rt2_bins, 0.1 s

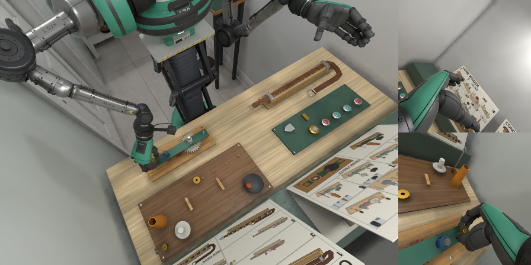R 379 -350 56, -1 2 -100, 65 -76 -2, 14, tips 19 31 124, 25 57 125, 6 64 125, -10 43 56, -22 42 51. L 486 259 392, 80 -60 -5, -60 -80 -3, 96, tips 15 12 123, 21 -106 124, 4 -106 125, -13 -107 122, -28 -104 102. Base. Camera 684 -247 770, -40 14 -91, 51 86 -9

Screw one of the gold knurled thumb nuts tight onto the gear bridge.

0 128 128 128 128 128 128 255 127 129 128 128 126 128 127 125 127 128 128 128 128 128 128 128 128 128 128 128 128 0 128 128 128 128 128 128 128 128 128 128 128 128 128 128 128 128 128 128
